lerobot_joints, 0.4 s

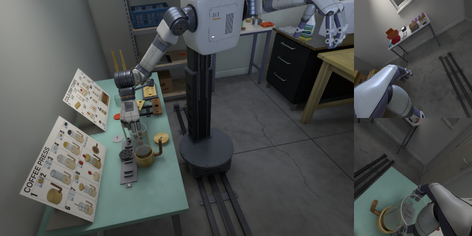R joints -24 32 50 116 48 -79 -7, 337 -559 198, 0 0 -100, 96 -26 0, 67, tips 15 6 125, 24 87 125, 6 88 125, -10 42 56, -22 42 51. L joints 105 12 -74 80 66 -97 63, 610 -13 544, 0 0 -100, -100 0 0, 96, tips 15 12 123, 21 -106 124, 4 -106 125, -13 -107 122, -28 -104 102. Torso joints 779. Base. Camera 1015 -647 776, -72 29 -63, 43 90 -8
{"right_j1.pos": -23.9, "right_j2.pos": 31.7, "right_j3.pos": 50.0, "right_j4.pos": 115.9, "right_j5.pos": 48.4, "right_j6.pos": -79.2, "right_j7.pos": -7.4, "right_grip.pos": 70, "right_thumb_x.pos": 15.3, "right_thumb_y.pos": 5.6, "right_thumb_z.pos": 124.7, "right_index_x.pos": 24.1, "right_index_y.pos": 87.4, "right_index_z.pos": 125.4, "right_middle_x.pos": 6.1, "right_middle_y.pos": 88.2, "right_middle_z.pos": 125.3, "right_ring_x.pos": -10.4, "right_ring_y.pos": 42.4, "right_ring_z.pos": 56.1, "right_little_x.pos": -21.9, "right_little_y.pos": 41.6, "right_little_z.pos": 50.8, "left_j1.pos": 104.6, "left_j2.pos": 12.2, "left_j3.pos": -73.6, "left_j4.pos": 79.7, "left_j5.pos": 66.3, "left_j6.pos": -96.6, "left_j7.pos": 63.0, "left_grip.pos": 100, "left_thumb_x.pos": 15.1, "left_thumb_y.pos": 12.0, "left_thumb_z.pos": 123.1, "left_index_x.pos": 21.1, "left_index_y.pos": -105.7, "left_index_z.pos": 124.2, "left_middle_x.pos": 4.0, "left_middle_y.pos": -106.2, "left_middle_z.pos": 125.3, "left_ring_x.pos": -12.5, "left_ring_y.pos": -106.9, "left_ring_z.pos": 121.6, "left_little_x.pos": -28.1, "left_little_y.pos": -104.4, "left_little_z.pos": 102.2, "t1.pos": 779.0, "forward.pos": 0.0, "left.pos": 0.0, "turn_left.pos": 0.0}

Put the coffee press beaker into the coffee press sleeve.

{"right_j1.pos": -24.0, "right_j2.pos": 30.0, "right_j3.pos": 48.0, "right_j4.pos": 113.7, "right_j5.pos": 46.9, "right_j6.pos": -75.8, "right_j7.pos": -9.2, "right_grip.pos": 55, "right_thumb_x.pos": 18.2, "right_thumb_y.pos": 52.2, "right_thumb_z.pos": 113.9, "right_index_x.pos": 21.8, "right_index_y.pos": 62.0, "right_index_z.pos": 122.4, "right_middle_x.pos": 5.8, "right_middle_y.pos": 63.2, "right_middle_z.pos": 120.2, "right_ring_x.pos": -10.6, "right_ring_y.pos": 42.6, "right_ring_z.pos": 55.9, "right_little_x.pos": -21.6, "right_little_y.pos": 41.6, "right_little_z.pos": 50.7, "left_j1.pos": 104.6, "left_j2.pos": 12.2, "left_j3.pos": -73.6, "left_j4.pos": 79.8, "left_j5.pos": 66.3, "left_j6.pos": -96.6, "left_j7.pos": 63.0, "left_grip.pos": 100, "left_thumb_x.pos": 15.1, "left_thumb_y.pos": 12.0, "left_thumb_z.pos": 123.1, "left_index_x.pos": 21.1, "left_index_y.pos": -105.7, "left_index_z.pos": 124.2, "left_middle_x.pos": 4.0, "left_middle_y.pos": -106.2, "left_middle_z.pos": 125.3, "left_ring_x.pos": -12.5, "left_ring_y.pos": -106.9, "left_ring_z.pos": 121.6, "left_little_x.pos": -28.1, "left_little_y.pos": -104.4, "left_little_z.pos": 102.2, "t1.pos": 779.0, "forward.pos": -0.2, "left.pos": 0.1, "turn_left.pos": 0.0}
